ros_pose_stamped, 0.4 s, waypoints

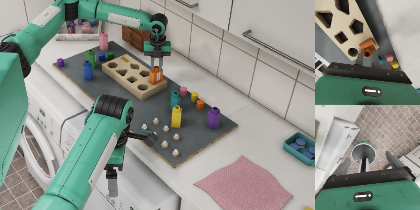R 470 -172 306, 0 0 -100, 0 -100 0, 110. L 556 604 118, -1 0 -100, 100 4 -1, 21. Base. Camera 572 -866 1101, 0 78 -63, 100 3 3
right_pose: {position: {x: 0.4705, y: -0.1717, z: 0.3056}, orientation: {x: 1.000, y: 0.000, z: -0.001, w: 0.000}}
right_gripper: {position: 0.1100}
left_pose: {position: {x: 0.5563, y: 0.6040, z: 0.1181}, orientation: {x: -0.691, y: -0.722, z: 0.002, w: 0.002}}
left_gripper: {position: 0.0212}
base: {forward: 0.0000, left: 0.0000, turn_left: 0.000}

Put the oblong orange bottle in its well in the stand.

right_pose: {position: {x: 0.4708, y: -0.1718, z: 0.3055}, orientation: {x: 1.000, y: 0.000, z: -0.001, w: 0.000}}
left_pose: {position: {x: 0.5558, y: 0.6041, z: 0.1079}, orientation: {x: -0.691, y: -0.723, z: 0.002, w: 0.002}}
left_gripper: {position: 0.0000}
